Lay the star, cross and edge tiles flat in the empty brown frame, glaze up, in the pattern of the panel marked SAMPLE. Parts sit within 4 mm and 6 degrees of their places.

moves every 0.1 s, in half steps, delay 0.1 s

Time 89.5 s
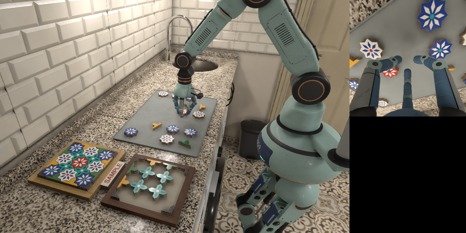C530 R514631492500600500403500476030t500477647i520512646m480511647e567504470

R517506604502536499500
R517508599502536499500
R515508593503536501500
R515510584503534501500
R511508563500530500500
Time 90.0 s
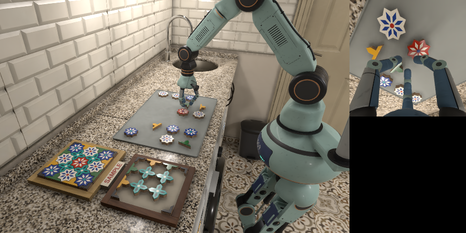C530 R518633519500600500401500511030t500477647i520512646m480511647e568509484

R506508543500524500500
R503508521
R501508506
R500504500
hold
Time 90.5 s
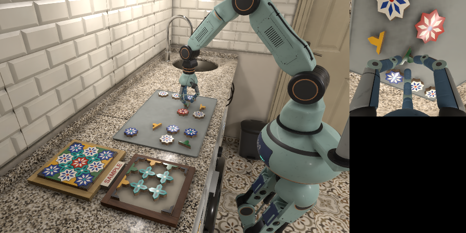C530 R520635529500600500404500527030t500477647i520512646m480511647e567512489

hold
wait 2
R501508497500502500500
R504518495500504500500
R503522498
R502522499
